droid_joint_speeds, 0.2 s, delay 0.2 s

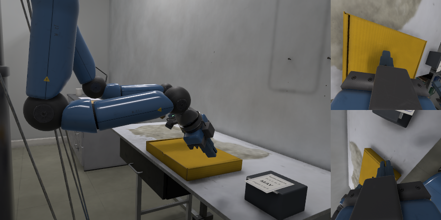R joints 12 -14 116 13 -62 43, 485 -253 844, 65 7 -76, -62 -52 -58, 4. L joints -6 18 76 23 -71 7, 619 73 808, 34 -40 -85, -1 -90 43, 0. Torso joints 684. Base. Camera -4 -827 1087, 48 86 -15, 88 -48 4

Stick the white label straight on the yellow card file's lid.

[0.58, 0.05, -0.24, 0.67, 0.25, -0.18, 0.74, 0.11, -0.01, 0.01, 0.04, -0.05, -0.10, 1.00, 0.000, 0.000, 0.000, 0.00]
